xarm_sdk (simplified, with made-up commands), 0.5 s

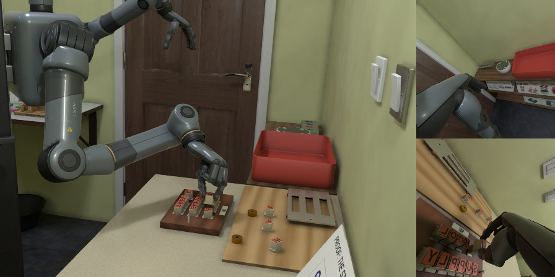R 344 -460 76, -30 -31 -90, 46 -88 14, 5, tips 17 31 123, 25 61 125, 6 45 63, -14 43 56. L 588 148 414, 0 0 -100, -100 0 0, 96, tips 17 13 122, 29 -106 123, 6 -107 125, -18 -107 121. Camera -250 -1318 506, 54 80 -26, 83 -55 5
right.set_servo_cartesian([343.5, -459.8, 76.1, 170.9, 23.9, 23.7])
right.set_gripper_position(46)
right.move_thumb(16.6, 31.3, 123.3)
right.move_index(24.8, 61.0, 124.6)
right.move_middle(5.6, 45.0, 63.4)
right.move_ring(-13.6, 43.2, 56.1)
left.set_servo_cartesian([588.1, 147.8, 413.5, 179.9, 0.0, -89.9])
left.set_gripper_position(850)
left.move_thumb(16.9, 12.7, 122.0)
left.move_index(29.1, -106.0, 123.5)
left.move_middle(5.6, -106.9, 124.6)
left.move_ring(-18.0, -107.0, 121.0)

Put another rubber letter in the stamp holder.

right.set_servo_cartesian([344.1, -462.1, 60.9, 177.4, 20.1, 26.2])
right.set_gripper_position(0)
right.move_thumb(20.0, 46.9, 118.6)
right.move_index(23.7, 45.7, 118.8)
right.move_ring(-13.5, 43.3, 56.2)
left.set_servo_cartesian([588.0, 147.8, 413.6, 179.9, 0.0, -90.0])
